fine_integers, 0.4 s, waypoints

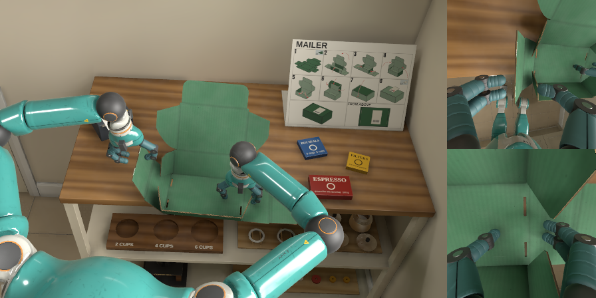R 566 -202 19, 15 0 -99, 17 -99 2, 70, tips 0 -44 144, 12 43 145, -12 43 145. L 508 92 167, 17 -14 -97, 15 -97 17, 46, tips 0 32 129, 12 -31 131, -12 -31 130. Base. Camera -344 -314 1234, 66 12 -74, 23 -97 4
56605,-20225,1948,31108,2679,2334,7008,0,-4431,14369,1151,4304,14478,-1151,4270,14545,50778,9200,16672,29640,2433,2371,4578,0,3207,12935,1152,-3087,13093,-1152,-3077,13040,0,0,0

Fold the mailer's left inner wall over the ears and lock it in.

56133,-21000,4086,31546,1653,4149,4854,0,-2808,14170,1151,3089,14380,-1151,3039,14451,50906,9164,16574,29648,2432,2350,4628,0,3215,12932,1152,-3128,13018,-1152,-3156,13111,-4,-11,-1
